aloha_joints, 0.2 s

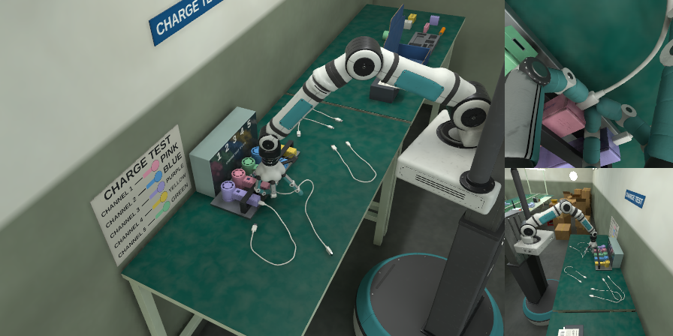R joints -33 58 84 0 37 -69, 569 334 37, 2 1 -100, -22 98 0, 14, tips 0 -15 131, 103 -34 137, 10 13 131, -5 13 130, -104 -34 137. Torso joints 759. Base. Camera -249 1256 1218, 53 -54 -65, -75 -65 -7
[-0.581, 1.006, 1.463, -0.008, 0.650, -1.205, 0.09, 0.000, -0.015, 0.131, 0.103, -0.034, 0.137, 0.010, 0.013, 0.131, -0.005, 0.013, 0.130, -0.104, -0.034, 0.137, 0.759, 0.000, 0.000, 0.000]

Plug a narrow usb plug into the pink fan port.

[-0.580, 1.006, 1.459, -0.008, 0.652, -1.206, 0.18, 0.000, -0.023, 0.133, 0.111, -0.037, 0.130, 0.013, 0.018, 0.132, -0.014, 0.019, 0.133, -0.113, -0.037, 0.129, 0.759, 0.000, 0.000, 0.000]
